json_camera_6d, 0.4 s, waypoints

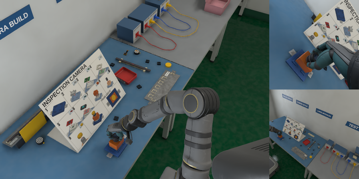R -88 219 1167, 0 67 74, -93 -27 25, 24, tips 11 17 104, 18 54 105, 3 54 105. Base. Camera 1092, 0 -67 -75
{"arm": {"position": [-0.088, 0.219, 1.167], "rotation": [-0.373, 0.688, -0.622, -0.928, -0.274, 0.253], "gripper": 0.024, "thumb": [0.011, 0.017, 0.104], "index": [0.018, 0.054, 0.105], "middle": [0.003, 0.054, 0.105]}, "base": [0.000, 0.000, 0.000]}

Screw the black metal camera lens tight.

{"arm": {"position": [-0.086, 0.216, 1.169], "rotation": [-0.992, 0.095, -0.088, -0.129, -0.744, 0.656], "gripper": 0.009, "thumb": [0.015, 0.040, 0.098], "index": [0.017, 0.041, 0.100], "middle": [0.003, 0.046, 0.102]}, "base": [0.000, 0.000, 0.000]}
